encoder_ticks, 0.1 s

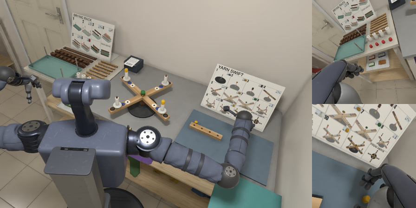R joints 104 115 -97 92 69 -63 25, 313 -734 104, -1 1 -100, 70 -71 -1, 37, tips 15 21 124, 24 73 125, 6 73 125, -10 40 66, -21 39 60. L joints 80 98 -49 132 90 -82 37, 380 372 243, 0 0 -100, -100 0 0, 96, tips 15 12 123, 21 -106 124, 4 -106 125, -13 -107 122, -28 -104 102. Torso joints 617. Base. Camera -444 -218 1009, 72 -4 -69, 1 -100 7
3236,3353,949,3093,2836,1328,2335,37,15,21,124,24,73,125,6,73,125,-10,40,66,-21,39,60,2961,3160,1490,3552,3077,1113,2465,96,15,12,123,21,-106,124,4,-106,125,-13,-107,122,-28,-104,102,617,0,0,2048

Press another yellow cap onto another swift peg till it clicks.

3227,3331,913,2994,2841,1387,2324,37,15,21,124,24,73,125,6,73,125,-10,40,66,-21,39,60,2961,3160,1489,3552,3077,1114,2465,96,15,12,123,21,-106,124,4,-106,125,-13,-107,122,-28,-104,102,618,0,0,2048
